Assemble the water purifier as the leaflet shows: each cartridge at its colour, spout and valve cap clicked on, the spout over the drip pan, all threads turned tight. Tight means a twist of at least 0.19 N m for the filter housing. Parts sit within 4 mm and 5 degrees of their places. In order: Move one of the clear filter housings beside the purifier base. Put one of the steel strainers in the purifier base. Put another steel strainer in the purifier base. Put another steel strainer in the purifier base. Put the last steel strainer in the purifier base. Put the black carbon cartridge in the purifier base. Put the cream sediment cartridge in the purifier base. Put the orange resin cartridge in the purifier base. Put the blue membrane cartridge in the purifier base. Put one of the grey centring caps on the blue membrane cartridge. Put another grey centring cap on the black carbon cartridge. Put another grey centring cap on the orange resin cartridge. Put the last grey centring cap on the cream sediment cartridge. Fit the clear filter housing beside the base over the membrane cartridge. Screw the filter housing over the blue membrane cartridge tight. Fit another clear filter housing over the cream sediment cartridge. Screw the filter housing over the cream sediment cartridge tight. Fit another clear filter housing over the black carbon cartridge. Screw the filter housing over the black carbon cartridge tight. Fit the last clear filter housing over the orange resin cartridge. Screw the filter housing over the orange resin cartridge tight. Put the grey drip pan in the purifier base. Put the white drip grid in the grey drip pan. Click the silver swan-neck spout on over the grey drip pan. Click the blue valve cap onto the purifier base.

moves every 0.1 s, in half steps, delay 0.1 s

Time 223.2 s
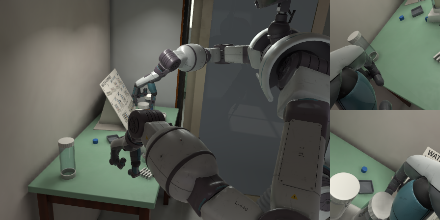C521 R485617573500600498405501531033t522522653i521594654m509556578e591562650 L478635446500600500574500433018t524469633i525414636m509446593e563600337

R500502497503610500500
R500500497504606498500
R500500497504570498500e419528458
R500500497504530498500
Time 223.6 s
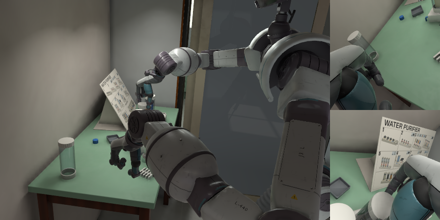C521 R485617573499600498445501583033t521522653i521594654m509556578e573570642 L478635445500600500574500433018t524469633i525414636m509446593e563600337

hold
hold
R500500500500504500500t502525495i503476495
R498500499500506500500t500510499i501491499
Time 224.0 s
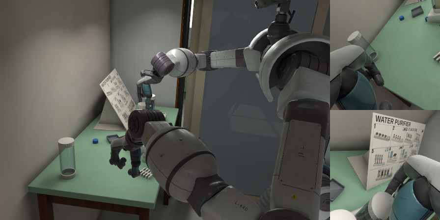C521 R485617573499600499448500585033t522522653i521594654m509556578e571570641 L478634446500600500574500433018t524469633i525414636m509446593e563600337

R498500499500502500500t499500500i500501500
R500500500500488500500t500499500
R500502500500454500500
R499502502500420500500t500499500i501500500e579466543
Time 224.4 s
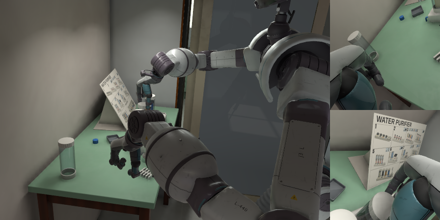C521 R485617573500600499438500578036t521520653i521597654m509556578e574569642 L478635445500600500574500433018t524469633i525414636m509446593e563600337

R500500503500400500500t500498500i500502500
R503498503499396502500t500496500i500503500
R502498501496400502500
R499498502496406502500i500501500m500499504e577466528
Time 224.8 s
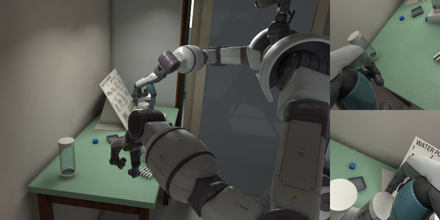C521 R485617573501600501402501519040t521517653i521599654m509556578e592562651 L478634446500600500574500433018t524469633i525414636m509446593e563600337

R497498503496414502500t500499500i500499500m500499507
R497500503496422502500t500501500m500498509
R499498502496426502500m500499509e519478506
R497498500494426500500m500500507
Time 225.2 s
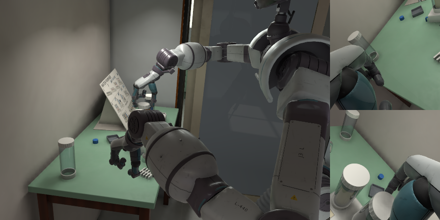C521 R485617573501600501407501462039t521517653i521598654m509554588e599557653 L478634446500600500574500433018t524469633i525414636m509446593e563600337

R497498500496428499500
R497502500497428500500
R497500500498426499500m500500501
R498500499498422499500e451510486
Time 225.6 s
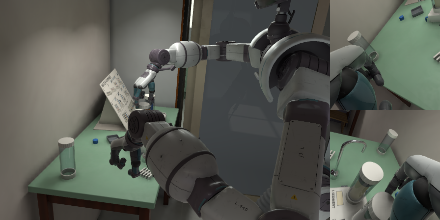C521 R485617573500600500438501421039t521517653i521598654m509554592e595557652 L478635446500600500574500433018t524469633i525414636m509446593e563600337

R498500499498416499500
R498500499500406497500
R500500497500400497500
R498502496500396497500e398514456
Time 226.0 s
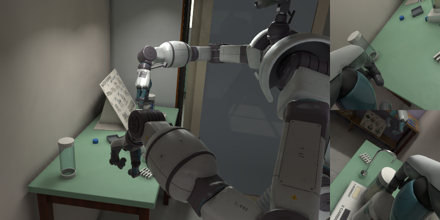C521 R485617573500600500498500400039t521517653i521598654m509554592e581561647 L478634446500600499574500433018t524469633i525414636m509446593e563600337

R498500496501396496500
R498498496503398497500e399494448
R501500496503400497500e408488451
R501498498503398497500
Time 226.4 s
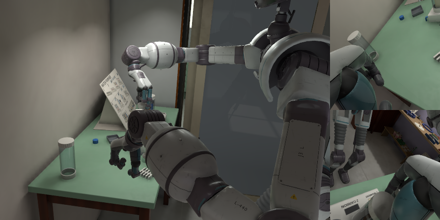C521 R485617573499600499565500424039t521517653i521598654m509554592e563561638 L478635446500600499574500433018t524469633i525414636m509446593e563600337

R501500498503412497500
R498498499504448498500
R500500500
hold
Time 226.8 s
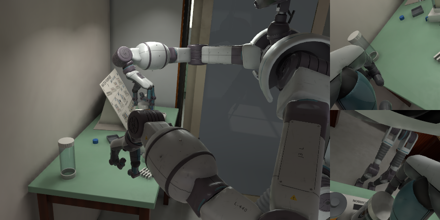C521 R485617572500600500590500456039t521517653i521598654m509554592e554561632 L478635445500600500574500433018t524469633i525414636m509446593e563600337

R502500501501500498500
R500500500t500503500i500497500e497490500
R500500500501504498500t500506500i500495500e499484502
R500498500501510498500t500505500e502478504
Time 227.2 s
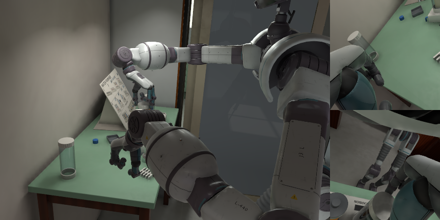C521 R485617573501600501589500455036t521519653i521596655m509554592e554559632 L478635446500600500574500433018t524469633i525414636m509446593e563600337

R500498500500518500500t500499500i500501500e508478509
R502500501500536500500t501508499i501491499m500500499
R500500503500566500500t502519497i503480497m500500496
R500500503497594500500t503530494i504470494
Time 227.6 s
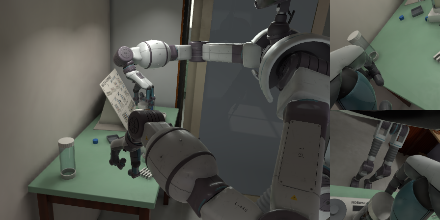C521 R485617572502600502574500433033t521521653i522594654m509554591e558557636 L478635445500600500574500433018t524469633i525414636m509446593e563600337

R500500503499608502500i504472494m500500496
R502500504499612502500t503530493i504470493m500500496
R502500504497612503500m500500496e611492552
R502500504497610503500m500500496
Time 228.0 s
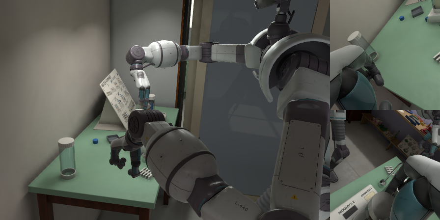C521 R485617573503600501506501400032t520522653i521594654m509554586e577558646 L478635446500600500574500433018t524469633i525414636m509446593e563600337

R502500504497600503500m500500496e597478538
R503500503497590503500
R503500503499582504500m500500496
R503500503499576504500
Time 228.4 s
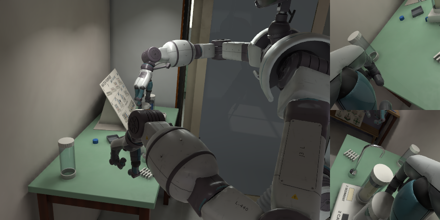C521 R485617573502600499444501417032t521522653i521594654m509554581e593554652 L478635445500600500574500433018t524469633i525414636m509446593e563600337

R503498500500572503500
R503500500499570502500m500501499e532488509
R503500500502568501500e514484505
R503500500502568501500
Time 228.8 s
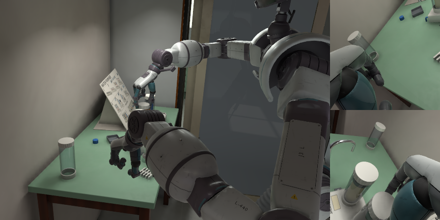C521 R485617573501600498411500455032t521522653i521594654m509555579e599551654 L478635446500600500574500433018t524469633i525414636m509446593e563600337

R503500500502570501500
R503500500502574501500
R503500500502580501500e467512492
R501500498502588501500
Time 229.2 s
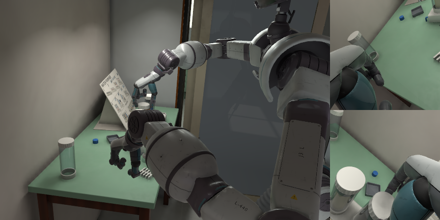C521 R485617573500600498400500505032t521522653i521594654m509555579e596553653 L478635446500600500574500433018t524469633i525414636m509446593e563600337

R501500498503596500500
R501500498503604500500e397526463
R501500498503610500500
R501500496504596498500e391520452
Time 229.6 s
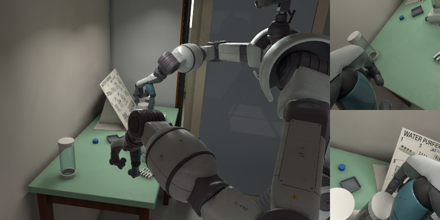C521 R485618573498600497428500570032t521522653i522594654m509555579e578558646 L478635446500600499574500433018t524469633i525414636m509446593e563600337

R500498497504554498500
R501498498504518498500
Rt505530494
hold
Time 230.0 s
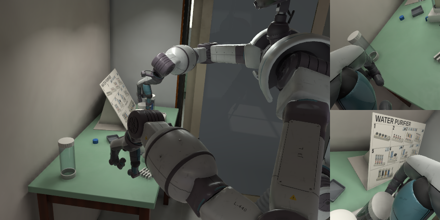C521 R486618573498600499447500585032t521522653i521594654m509555579e570560643 L478634446500600500574500433018t524469633i525414636m509446593e563600337

R500498500501502498500t502518497i502482497
R498498499501504498500t499503500i500497500
Rt499500500i500501500
R500500500500500500500t499500500
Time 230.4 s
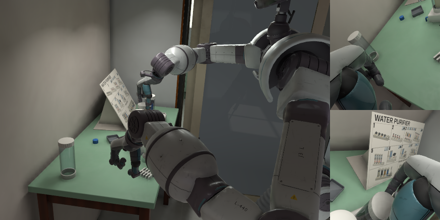C521 R485617573499600500448500586035t521521653i521596655m509555579e569560642 L478635446500600500574500433018t524469633i525414636m509446593e563600337

R500500500500482500500t500500499i500500499
R500500500500444500500t500499500i501500500
R500500503500412500500t500496500i500503500
R502500504499398502500t500496500e611472547
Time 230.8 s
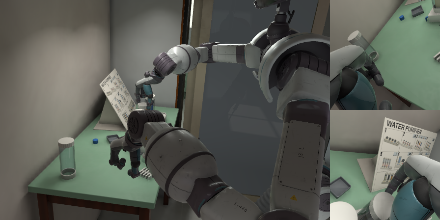C521 R485618573500600500423500564037t521519653i522597654m509555579e578558647 L478635445500600500574500433018t524469633i525414636m509446593e563600337

R503498503497398503500t500498500i500502500
R502498501496404502500i500499500m500499505
R499500502496410502500i500499500m500498509
R496500502496418502500m500498509e551480515
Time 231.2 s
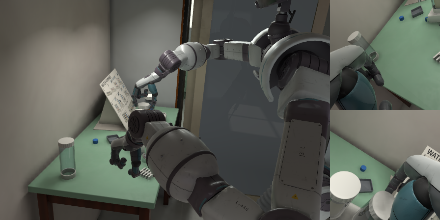C521 R486618573501600500400501500040t521516653i521599654m509554583e595553653 L478635446500600500574500433018t524469633i525414636m509446593e563600337

R497498503496426502500m500500506
R499498502496430502500m500501504e513476503
R499498502497432500500t500501500m500501503
R499498502497434500500m500501503
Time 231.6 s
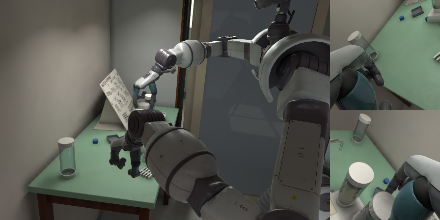C521 R485617573500600500413500451039t521517653i521598654m509554590e599549654 L478634446500600500574500433018t524469633i525414636m509446593e563600337

R499502502497432497500
R497500500498430499500
R497500500498426499500
R498500499498422499500
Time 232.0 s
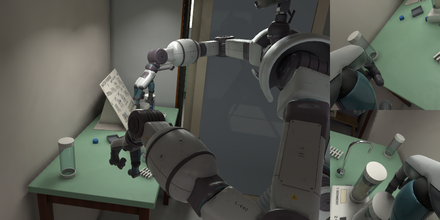C521 R485617573500600500447500415039t521517653i521598654m509555592e593551652 L478635446500600500574500433018t524469633i525414636m509446593e563600337

R498500499498412499500e428514476
R498500499500402497500
R497500497500396497500
R498502496500396497500e395510453
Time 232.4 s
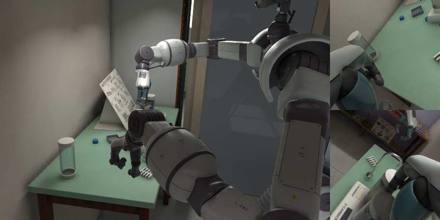C521 R485617573500600500511500401039t521517653i521599654m509555592e577554647 L478635446500600499574500433018t524469633i525414636m509446593e563600337

R498500496501396496500
R500498497503396497500e403490447
R500498497504394498500e407484445
R501498498504404498500
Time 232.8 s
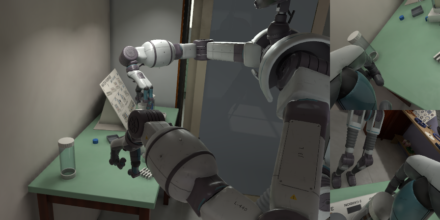C521 R485617573500600500575500434039t521517653i521598654m509555592e559553637 L478634446500600499574500433018t524469633i525414636m509446593e563600337

R501500498503440497500
R500500500
hold
hold
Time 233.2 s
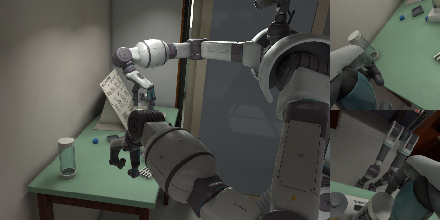C521 R485617573501600500590499456039t521517653i521598654m509555592e553553633 L478635446500600500574500433018t524469633i525414636m509446593e563600337

hold
hold
R498500499501502498500t500504500i500496500
R500500500502508501500t500505500i500495500
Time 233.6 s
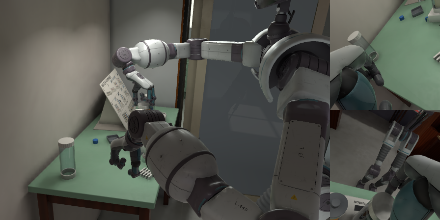C521 R485617573501600501589499455038t521518653i521598654m509555592e553553633 L478635445500600500574500433018t524469633i525414636m509446593e563600337

R500500500502514501500i500495500e508494507
R500500500500526500500t501500500i500499500
R499500502500558500500t502511499i502489499m500499499
R500502503499592502500t503522496i503479496m500499496e570502545
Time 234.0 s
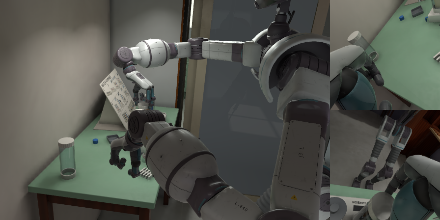C521 R485618572501600502577500437035t521520653i521595655m509555592e557553635 L478635445500600500574500433018t524469633i525414636m509446593e563600337

R500500506499608502500t503530494i504471494
R502500504499612502500m500500496e601494554
R502500504497612503500t503530493i504470493m500500496
R503500503497610503500m500500496e609486548
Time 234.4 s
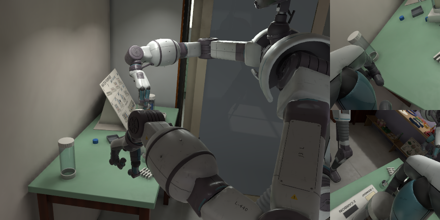C521 R484618573503600502511502401032t520522653i521594654m509554587e575552646 L478634446500600500574500433018t524469633i525414636m509446593e563600337

R503500503497602503500t504530493m500500496
R503500503497590503500
R504500501497582503500m500500496
R504500501499574504500e555480516
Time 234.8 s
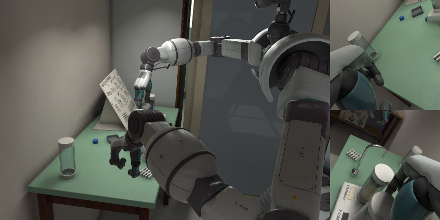C521 R484618573503600500447501415031t520522653i521594654m509554583e591550652 L478635446500600500574500433018t524469633i525414636m509446593e563600337

R503500500500568503500
R504498498500566503500m500501498
R504500498499566502500
R504500498500564500500
